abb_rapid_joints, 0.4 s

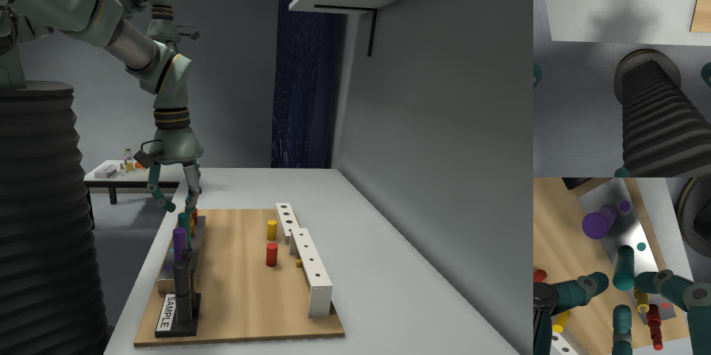R joints 7 99 -32 127 99 -74 -36, 302 -470 143, 6 -3 -100, -7 100 -3, 29, tips 0 -22 147, 20 11 146, -19 11 146. L joints 106 10 -85 92 -114 119 -46, 452 -25 360, 0 0 -100, 0 -100 0, 142, tips 0 82 147, 71 -41 147, -71 -41 147. Torso joints 480. Base. Camera 76 -1011 400, 58 74 -33, 79 -61 4
T_ROB_R: MoveAbsJ [7.3,99.1,-31.6,126.6,99.3,-74.5,-36.3], vmax, fine, tool0;
T_ROB_R: g_MoveTo 28.9;
T_ROB_R: Set_thumb [0.0,-22.4,146.6];
T_ROB_R: Set_index [19.5,11.1,146.4];
T_ROB_R: Set_middle [-19.4,11.3,146.3];
T_ROB_L: MoveAbsJ [106.0,9.6,-85.3,92.0,-114.2,119.0,-46.3], vmax, fine, tool0;
T_ROB_L: g_MoveTo 142.1;
T_ROB_L: Set_thumb [0.0,82.0,146.6];
T_ROB_L: Set_index [71.1,-41.1,146.5];
T_ROB_L: Set_middle [-71.1,-41.1,146.5];
Set_torso [479.9];
Set_base [0.0,0.0,0.0];

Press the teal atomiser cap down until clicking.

T_ROB_R: MoveAbsJ [6.1,96.2,-27.3,123.3,106.6,-81.3,-38.0], vmax, fine, tool0;
T_ROB_R: g_MoveTo 29.0;
T_ROB_R: Set_thumb [0.0,-22.5,146.7];
T_ROB_R: Set_index [19.1,11.4,147.0];
T_ROB_R: Set_middle [-19.1,11.2,146.4];
T_ROB_L: MoveAbsJ [106.0,9.7,-85.3,92.2,-114.2,119.0,-46.2], vmax, fine, tool0;
Set_base [0.0,-0.1,0.0];
